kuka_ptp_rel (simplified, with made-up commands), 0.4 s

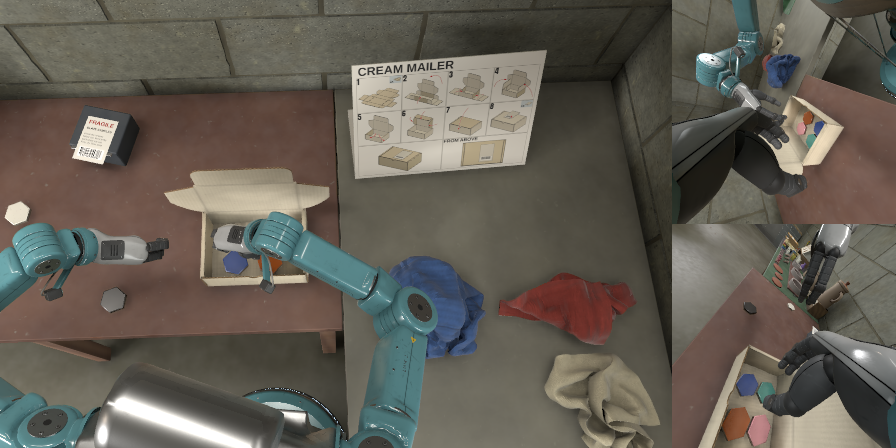R joints 65 15 -57 102 60 -80 -6, 458 41 177, 6 -2 -100, 25 97 -1, 45, tips 15 17 125, 21 77 126, 4 77 126. L joints 56 67 -37 128 90 -69 -44, 435 225 241, 41 5 -91, -3 100 4, 55, tips 15 -12 124, 21 -81 125, 4 -82 125. Torso joints 292. Base. Camera 123 -182 1384, 32 3 -95, 7 -100 0

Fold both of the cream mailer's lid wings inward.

R: PTP_REL {A1 4.16, A2 2.25, A3 1.51, A4 -6.41, A5 10.91, A6 -1.61, A7 -22.15}
R: GRIP(47.1)
L: GRIP(37.4)
L: SET_thumb({thumb_x 0.1, thumb_y -7.0, thumb_z -0.5})
L: SET_index({index_x 0.0, index_y 4.8, index_z -0.5})
L: SET_middle({middle_x 0.1, middle_y 3.0, middle_z -0.4})
